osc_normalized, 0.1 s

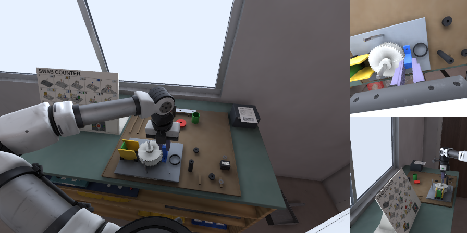R 585 -108 108, 0 0 -100, -47 -88 0, 17. Base. Head -20 43. Camera 248 -28 596, 68 -25 -69, -34 -94 0

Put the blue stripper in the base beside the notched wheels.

[-0.005, 0.001, -0.013, 0.013, -0.005, 0.000, 0.99, 0.000, 0.000, 0.000, 0.000, 0.000]
